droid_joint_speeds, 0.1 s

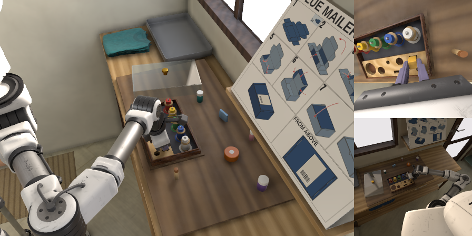R joints 60 94 -92 133 -91 69 55, 620 103 71, 13 27 -95, 34 -92 -21, 21. Torso joints 603. Base. Camera 700 -580 877, -3 70 -71, 100 2 -3

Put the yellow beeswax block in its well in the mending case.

[-0.08, 0.07, -0.04, 0.01, -0.05, 0.06, 0.18, 0.84, 0.000, 0.000, 0.000, 0.00]
